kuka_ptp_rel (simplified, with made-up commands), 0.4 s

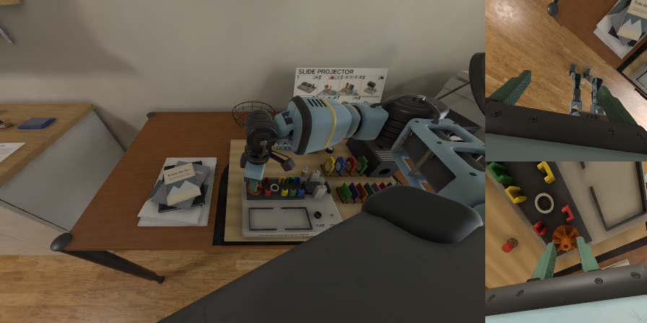R joints 110 46 -92 116 -97 86 19, 444 -195 87, 1 0 -100, -78 63 -1, 35. L joints 150 57 -85 107 -60 116 -123, 397 303 401, 0 0 -100, 0 -100 0, 110. Torso joints 417. Base. Head -24 47. Camera 181 -33 518, 62 -28 -73, -41 -91 0

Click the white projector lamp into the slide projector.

R: PTP_REL {A1 2.56, A2 10.42, A3 0.90, A4 0.79, A5 3.10, A6 1.44, A7 8.31}
L: PTP_REL {A1 -0.29, A2 0.04, A3 -0.16, A4 0.15, A5 -0.14, A6 -0.23, A7 -0.02}
SET_torso({t1 1.6})
